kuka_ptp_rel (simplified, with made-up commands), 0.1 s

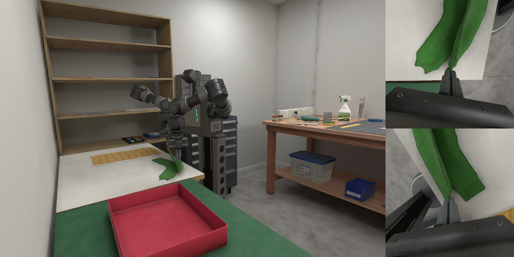R joints 112 -4 -103 124 -65 11 -24, 342 -1 92, -1 0 -100, 88 -48 -1, 3. L joints 117 33 -123 115 -65 13 -131, 485 257 91, 0 0 -100, -88 48 0, 2. Torso joints 646. Base. Camera 1253 1141 461, -70 -69 -17, -70 71 -3

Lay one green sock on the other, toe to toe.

R: PTP_REL {A1 -1.40, A2 1.04, A3 -1.63, A4 -1.36, A5 0.13, A6 -1.20, A7 -2.72}
R: GRIP(0.0)
L: PTP_REL {A1 -1.80, A2 -1.50, A3 -0.18, A4 -2.94, A5 0.75, A6 -0.37, A7 -1.04}
L: GRIP(0.0)
